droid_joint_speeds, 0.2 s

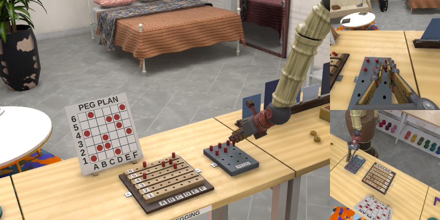R joints -27 4 65 95 -139 36 -13, 595 171 80, 75 -5 -65, -6 -100 0, 11. Torso joints 293. Camera -404 1189 851, 75 -52 -41, -59 -81 -5

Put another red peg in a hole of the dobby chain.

[-0.17, -0.10, -0.23, 0.12, 0.26, -0.14, -0.27, 1.00, 0.000]
